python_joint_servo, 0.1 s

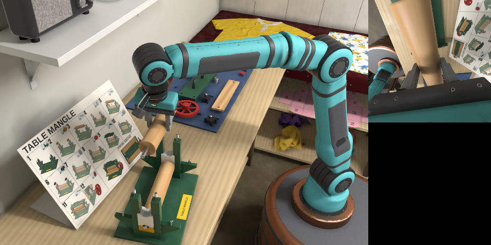R joints -40 15 71 -10 100 124, 634 439 282, 3 -19 -98, 100 9 1, 47. Base. Camera 299 1205 934, 25 -75 -61, -94 -33 1
arm.servo_j([-0.705, 0.258, 1.244, -0.169, 1.739, 2.166])
arm.gripper.move(0.047)
base.move(0.000, 0.000, 0.000)

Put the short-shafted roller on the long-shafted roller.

arm.servo_j([-0.776, 0.309, 1.223, -0.200, 1.752, 2.204])
arm.gripper.move(0.035)
